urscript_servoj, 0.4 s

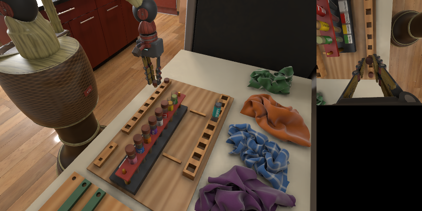R joints -8 11 39 101 -3 25 -67, 526 65 112, 7 -1 -100, -98 21 -7, 24. Torso joints 253. Camera 759 -543 595, -25 67 -70, 95 31 -4
servoj([-0.1389, 0.1935, 0.6856, 1.7615, -0.0479, 0.4298, -1.1772])
rq_move(208)
set_torso([0.253])

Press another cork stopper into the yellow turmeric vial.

servoj([0.0308, 0.1030, 0.6603, 1.8317, -0.0353, 0.4793, -1.3597])
rq_move(225)
